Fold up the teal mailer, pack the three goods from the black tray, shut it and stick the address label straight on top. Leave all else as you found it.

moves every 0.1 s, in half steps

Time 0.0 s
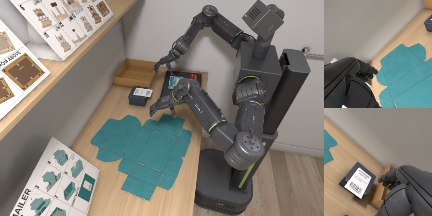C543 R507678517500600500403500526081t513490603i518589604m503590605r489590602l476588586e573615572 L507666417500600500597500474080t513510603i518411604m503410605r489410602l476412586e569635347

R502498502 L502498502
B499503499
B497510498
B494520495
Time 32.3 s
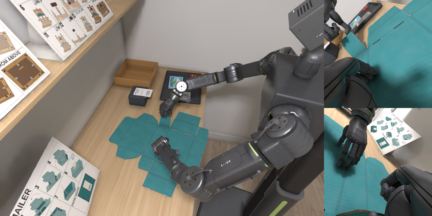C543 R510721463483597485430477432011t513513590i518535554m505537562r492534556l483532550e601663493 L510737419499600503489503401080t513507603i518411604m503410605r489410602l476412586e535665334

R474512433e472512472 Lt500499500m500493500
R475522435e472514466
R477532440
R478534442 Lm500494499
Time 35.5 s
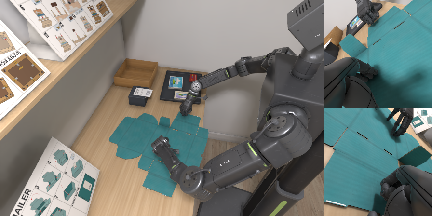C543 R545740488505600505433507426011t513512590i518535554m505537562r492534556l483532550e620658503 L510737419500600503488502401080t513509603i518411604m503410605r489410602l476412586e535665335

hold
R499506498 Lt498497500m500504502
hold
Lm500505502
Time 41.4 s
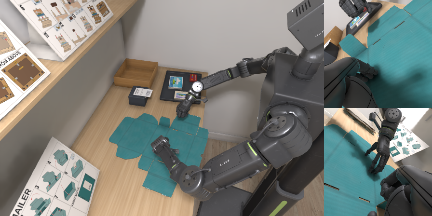C543 R535724464484597482436476427011t513512590i518535554m505537562r492534556l483532550e622660502 L510737419500600502488502401080t513507603i518411604m503410605r489410602l476412586e535665335

R481534452
R484538459
R490530474 Lt500499501
hold
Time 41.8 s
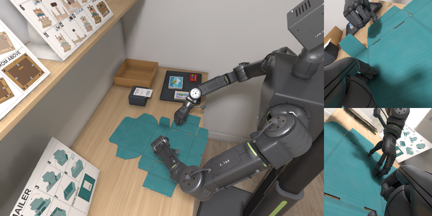C543 R532730456484597482436476427011t513512590i518535554m505537562r492534556l483532550e618664498 L510737419500600502488502401080t513507603i518411604m503410605r489410602l476412586e535665335

Lm500505503
R501498502
R506482515e508484516 Lt499499500
R512464532e517472528
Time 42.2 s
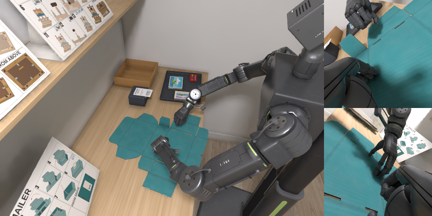C543 R532729457484597482436476427011t513512590i518535554m505537562r492534556l483532550e618664498 L510737419500600503488502401080t513507603i518411604m504410606r489410602l476412586e535665335

R514458535e521470531 Lm499505502
R513460534e518474525 Lt499500500
R515456537e523470525
R518452540500502500500
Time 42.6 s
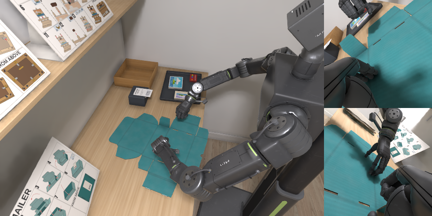C543 R535722463484597482436476427011t513512590i518535554m505537562r492534556l483532550e622659503 L510737420500600503488503401080t513507603i518411604m503411606r489410602l476412586e535665335

R523462515504514494500 Lm500504501
R528480478506528489500
R532492449508538486500
R533496436508542488500
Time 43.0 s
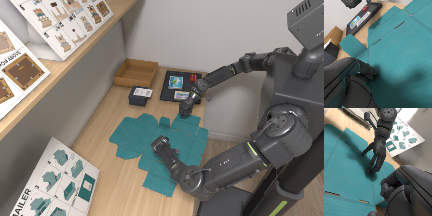C543 R540718462487598488426482435011t513512590i518535554m505537562r492534556l483532550e626653507 L510737420500600502488502401080t513507603i518411604m503411605r489410602l476412586e535665335

R534498433506542489500
R534504438506544489500
R533508442505546490500
R533512446505546490500
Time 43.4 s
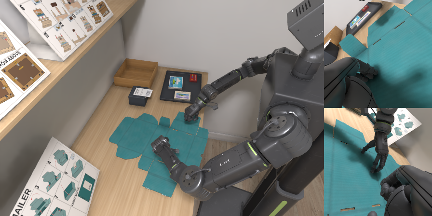C543 R546718452492600494411490455011t513512590i518535554m505537562r492534556l483532550e631660503 L510737420500600502488502401080t513507603i518411604m503411605r489410602l476412586e535665335

R535516448505546490500
R536518449505546490500
R538520449503546490500
R538522449503546490500 Lm499503502
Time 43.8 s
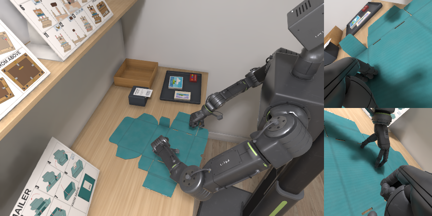C543 R552721443497600497402497481011t513512590i518535554m505537562r492534556l483532550e637670492 L510737420500600502488502401080t513507603i518411604m503411605r489410602l476412586e535665335

R538524449503546490500
R538526449502546489500e523550422
R538530449502546489500e520546419
R533538448502544489500
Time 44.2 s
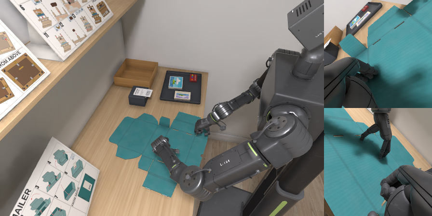C543 R559725434502600498400503508011t513512590i518535554m505537562r492534556l483532550e641679479 L510737419500600502488502401080t513506603i518411604m503410605r489410602l476412586e535665335

R522560451503538490500 Lm500504502
R509578456502530493500
R501572470
R499554486
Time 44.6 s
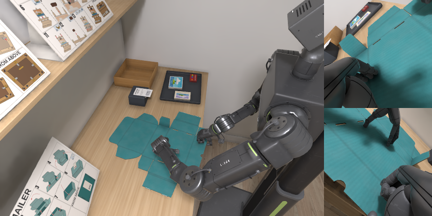C543 R561737427507600498404507527011t513512590i518535554m505537562r492534556l483532550e642685466 L510737419500600502488502401080t513506603i518411604m503410605r489410602l476412586e535665335

R500536496500502500500
R500524500
R500514500
hold
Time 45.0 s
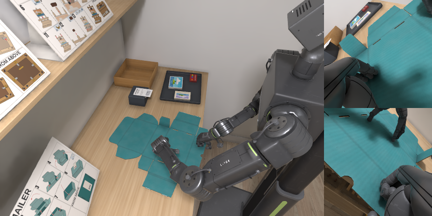C543 R562742426507600498404507528011t513512590i518535554m505537562r492534556l483532550e642686464 L510737419499600502488502401080t513506603i518411604m503410605r489410602l476412586e535665335

hold
hold
Lt500500499
Lt500500499
Lt501500500
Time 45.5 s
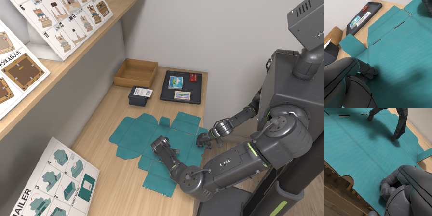C543 R561742426507600498404507528011t513512590i518535554m505537562r492534556l483532550e642686464 L510737419500600503488503401080t513507602i518411604m503410605r489410602l476412586e535665335

Lt500500501
Lt500500501
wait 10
Lm500505501
hold
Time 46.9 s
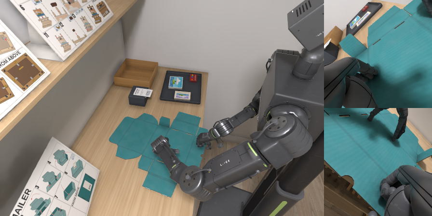C543 R562742426507600498404507528011t513512590i518535554m505537562r492534556l483532550e642686464 L510737419500600502488502401080t513506603i518411604m503410605r489410602l476412586e535665335

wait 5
Lm500504502
hold
hold
hold
hold
Lm500505503
hold
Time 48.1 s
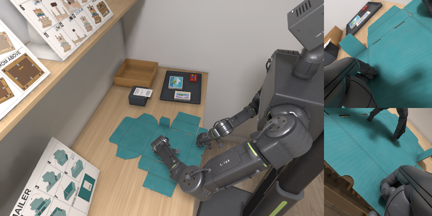C543 R561742426507600498404507528011t513512590i518535554m505537562r492534556l483532550e642686464 L510737419499600502488502401080t513506603i518411604m504410605r489410602l476412586e535665335

hold
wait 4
Lm499505501
hold
hold
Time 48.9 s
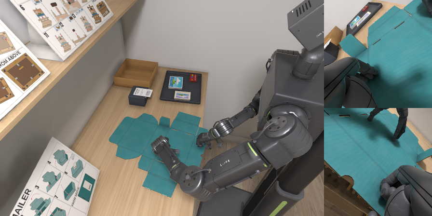C543 R562742426507600498404507528011t513512590i518535554m505537562r492534556l483532550e642686464 L510737419500600502488502401080t513507603i518411604m503410605r489410602l476412586e535665335

hold
hold
hold
hold
Lm500504502
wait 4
R492502501
R486502501
R484502504
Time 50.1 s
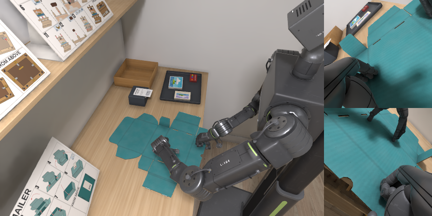C543 R560742426507600498404507528012t513512590i518535554m505537562r492534556l483532550e642686464 L510737419499600502488502401080t513506603i518411604m503410605r489410602l476412586e535665335

R486500503501500502500
R491496504506500515500
R493492503509502529500
R496490501511500539500e534494500
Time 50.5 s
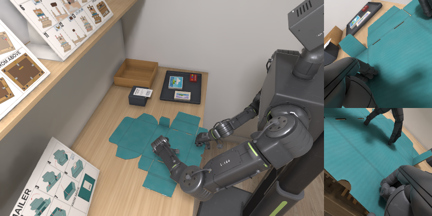C543 R559741427497600501404497529014t513510591i518535554m505537562r492534556l483532550e643686464 L510737419499600502488502401080t513506603i518411604m503410605r489410602l476412586e535665335

R498488501511500539500
R500484500509500533500
R499482498508500525500 Lm501505502
R497482499
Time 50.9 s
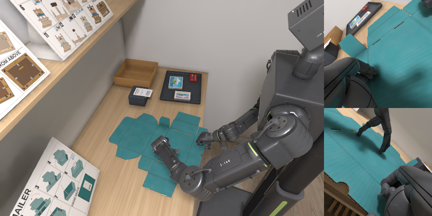C543 R559739427479598506406478528013t513510591i518535554m505537562r492534556l483532550e648685463 L510737419499600502488502401080t513506603i518411604m503410605r489410602l476412586e535665335

R496482501503500507500 Lt501500500
R493480503
R491476504
R487472505
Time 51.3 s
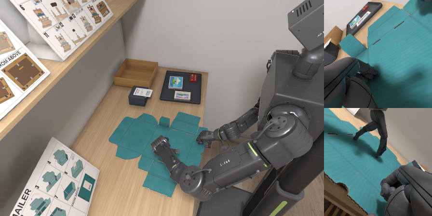C543 R559735427477597507407476528014t513510592i518535554m505537562r492534556l483532550e649685463 L510737419499600502488502401080t513506603i518411604m503410605r489410602l476412586e535665335

R483466507 Lm501505501
R477462507
R469460510
R462458513 Lt501500500
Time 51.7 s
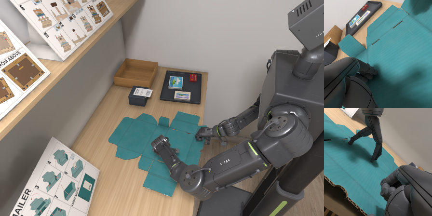C543 R556729428477597507407476528015t512509592i518535554m505537562r492534556l483532550e648685464 L510737420499600501489501401080t513507603i518411604m502410605r489410602l476412586e535665335

R456458515 Lm503505502
R451464517e460504513
R443472520
R438482522 Lm504506502
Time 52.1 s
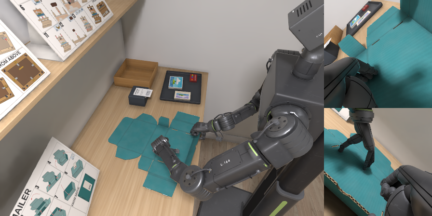C543 R548723431477597507407476528014t512510591i518535554m505537562r492534556l483532550e642685466 L510737419499600502489502401080t513506603i518411604m502410605r489410602l476412586e535665335

R436492523
R435504525 Lt502501500
R435512525 Lm504506502
R439520524
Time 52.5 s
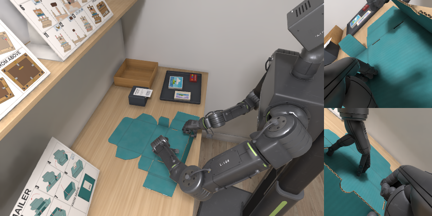C543 R538724435478597507407476528012t513511591i518535554m505537562r492534556l483532550e634686467 L510737420499600502489502401080t514506603i518411604m503410605r489410602l476412586e535665335

R446528521
R461536515
R474538510 Lm504507502
R488532507 Lt500500499
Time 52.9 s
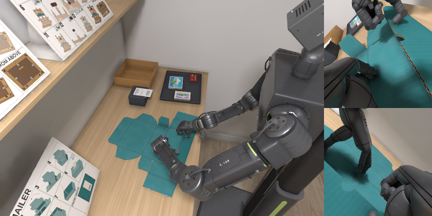C543 R531729438477597507407476528011t513513590i518535554m505537562r492534556l483532550e629686466 L510737419499600502489502401080t514506603i518411604m503410605r489410602l476412586e535665335

R493524505
hold
Lt500501500
hold
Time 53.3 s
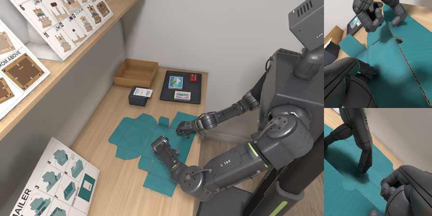C543 R531729438478597507407477528010t512514590i518535554m505537562r492534556l483532550e628686465 L510737419499600502489502401080t513506602i518411604m503409605r489410602l476412586e535665335

hold
Lm503508502
Lt501500500
hold
Lt502501500
Lm504509502
hold
hold
hold
Lm503509502
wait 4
Lt503501500
hold
hold
hold
R498512505 Lm502510502
R507494502e508498510
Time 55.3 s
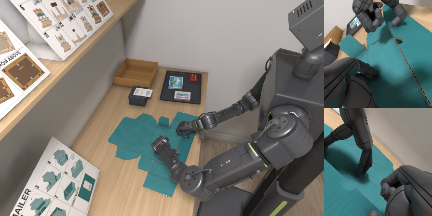C543 R531729438478597507407477528010t513514590i518535554m505537562r492534556l483532550e628686465 L510737419499600502489502401080t513507603i518411604m504410605r489410602l476412586e535665335

R519474495e516496513
R536466488
R550466480
R556476478
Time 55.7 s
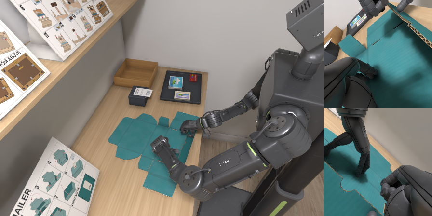C543 R537724436477597507407476528012t513512590i518535554m505537562r492534556l483532550e632686467 L510737420499600502489502401080t514507603i518411604m505411605r489410602l476412586e535665335

R554486479 Lt501499500
R547492482 Lt501499500
R541494484 Lm501509503
R535482486 Lt500499500
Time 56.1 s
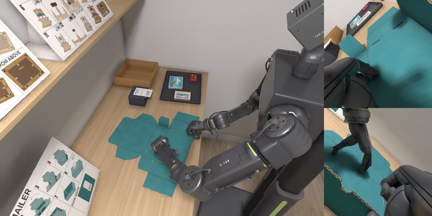C543 R545722432477597507407476528012t513512590i518535554m505537562r492534556l483532550e639686466 L510737420499600502489502401080t514507603i518411604m504410605r489410602l476412586e535665335

R531472492500498500500 Lm500509503
R527470515499486496500
R524476540499470492500 Lm500509502
R521482558500460489500e504442614
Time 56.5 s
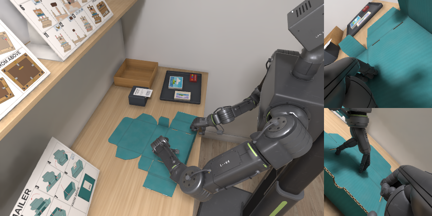C543 R550718435479598505404478518011t513512590i518535554m505537562r492534556l483532550e642683472 L510737419499600503488503401080t513507602i518411604m504410606r489410602l476412586e535665335

R519484566499456487500
R517488571499456487500
R513490572499454487500
R509496578499454487500
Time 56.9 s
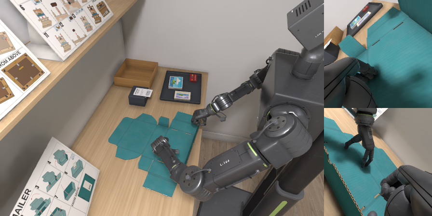C543 R553716447485599500401485491011t513512590i518535554m505537562r492534556l483532550e642670492 L510737420499600503488503401080t513507602i518411604m504411605r489410602l476412586e535665335

R505500580500456489500
R501506585502456489500
R497510587502456489500 Lt500499500
R494512588502456489500 Lm500508502
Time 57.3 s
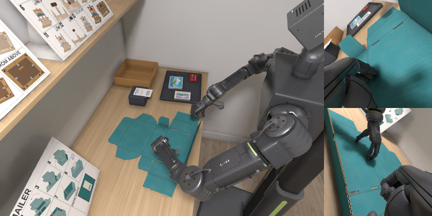C543 R554717461493600498407493465011t513512590i518535554m505537562r492534556l483532550e639654506 L510737420499600503488503401080t513507602i518411604m504411605r489410602l476412586e535665335

R490516590504456488500
R486522591505456490500
R481530589505458490500
R474542587506458489500 Lm501507502
